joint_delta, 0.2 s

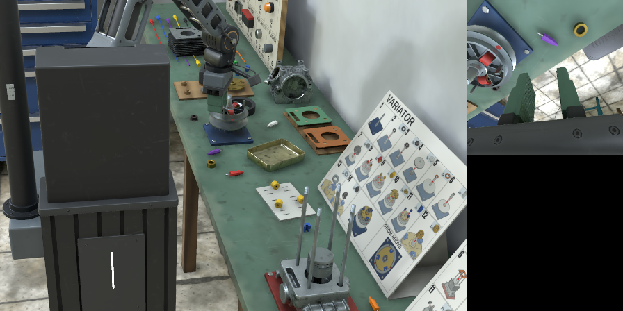R joints 53 16 121 2 42 -118, 289 -302 147, 2 0 -100, -89 45 -2, 30. Torso joints 483. Base. Camera -1316 40 946, 84 -21 -50, -21 -98 6

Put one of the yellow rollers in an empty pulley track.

R567462555492487444500 B500500500
